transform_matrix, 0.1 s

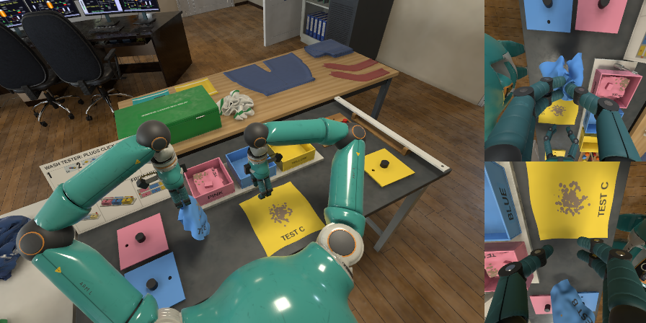R 392 -155 179, -1 1 -100, -100 -1 1, 36, tips 0 -27 146, 12 26 147, -12 26 147. L 391 95 285, 0 0 -100, 100 2 0, 0, tips 0 9 144, 12 -7 145, -12 -9 145. Base. Camera -85 67 850, 66 -24 -71, -42 -90 -9
right matrix: 0.009 -1.000 -0.010 0.392 -1.000 -0.009 0.007 -0.155 -0.007 0.010 -1.000 0.179; gripper: 0.036; thumb: 0.000 -0.027 0.146; index: 0.012 0.026 0.147; middle: -0.012 0.026 0.147
left matrix: -0.018 1.000 0.000 0.391 1.000 0.018 -0.002 0.095 -0.002 0.000 -1.000 0.285; gripper: 0.000; thumb: 0.000 0.009 0.144; index: 0.012 -0.007 0.145; middle: -0.012 -0.009 0.145
base: 0.000 0.000 0.000

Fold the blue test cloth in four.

right matrix: 0.008 -1.000 -0.010 0.392 -1.000 -0.008 0.007 -0.154 -0.007 0.010 -1.000 0.179; middle: -0.012 0.025 0.147
left thumb: 0.000 0.002 0.141; index: 0.012 -0.003 0.143; middle: -0.012 -0.005 0.144
